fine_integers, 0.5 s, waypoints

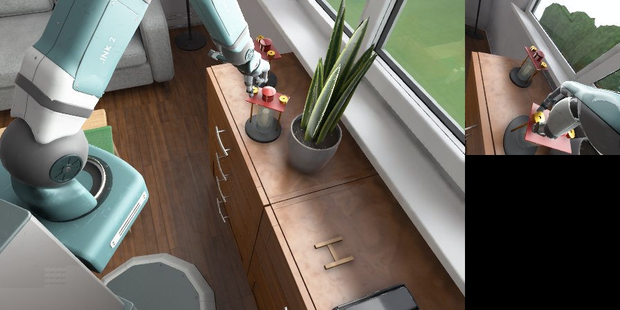R 619 -167 161, -2 0 -100, 95 -32 -1, 9, tips 11 29 125, 18 63 125, 7 44 70. Base. Camera -91 -354 810, 56 19 -80, 37 -93 3
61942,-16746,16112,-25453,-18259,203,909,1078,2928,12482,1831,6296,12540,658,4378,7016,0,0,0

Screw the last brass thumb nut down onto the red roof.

61921,-16797,16129,-25401,-18271,261,1631,1418,2478,12513,1637,6863,12549,658,4372,6841,-36,-36,3
